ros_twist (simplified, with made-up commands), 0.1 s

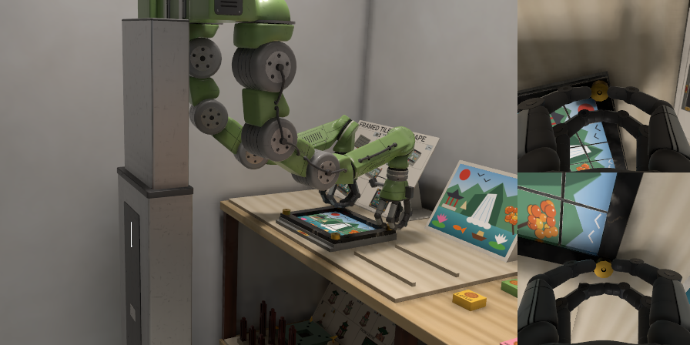R 552 -138 46, 0 0 -100, 95 31 0, 19, tips 18 -17 131, 18 18 130, -18 5 130, -18 -5 129. L 541 106 46, 2 0 -100, 98 -20 2, 19, tips 19 12 132, 18 -23 129, -18 -5 130, -18 5 130. Base. Camera -559 -1414 581, 45 86 -22, 89 -46 3

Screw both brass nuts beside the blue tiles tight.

right_twist: {linear: {x: 0.000, y: 0.000, z: 0.000}, angular: {x: 0.00, y: 0.00, z: 0.00}}
right_gripper: {position: 0.004}
right_thumb: {thumb_x: 0.000, thumb_y: 0.000, thumb_z: 0.000}
right_index: {index_x: 0.000, index_y: 0.000, index_z: 0.000}
right_middle: {middle_x: 0.000, middle_y: 0.000, middle_z: 0.000}
right_ring: {ring_x: 0.000, ring_y: 0.000, ring_z: 0.000}
left_twist: {linear: {x: -0.024, y: 0.006, z: -0.001}, angular: {x: 0.02, y: -0.03, z: -1.14}}
left_gripper: {position: 0.004}
left_thumb: {thumb_x: 0.000, thumb_y: 0.000, thumb_z: 0.000}
left_index: {index_x: 0.000, index_y: 0.000, index_z: 0.000}
left_middle: {middle_x: 0.000, middle_y: 0.000, middle_z: 0.000}
left_ring: {ring_x: 0.000, ring_y: 0.000, ring_z: 0.000}
cmd_vel: {linear: {x: 0.000, y: 0.000}, angular: {z: 0.00}}
